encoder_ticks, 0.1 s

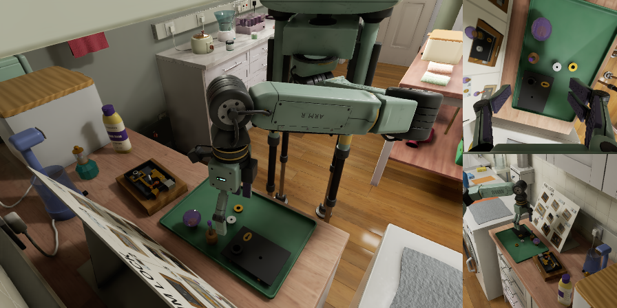R joints -43 103 75 100 75 100 31, 716 -76 112, 4 -2 -100, -100 0 -4, 100. Torso joints 553. Base. Camera 1054 85 549, -72 -33 -61, -38 93 -6
1553,3223,2902,3186,2905,3184,2395,100,553,0,0,2048

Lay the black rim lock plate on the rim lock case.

1519,3235,2925,3150,2893,3183,2574,100,553,0,0,2048
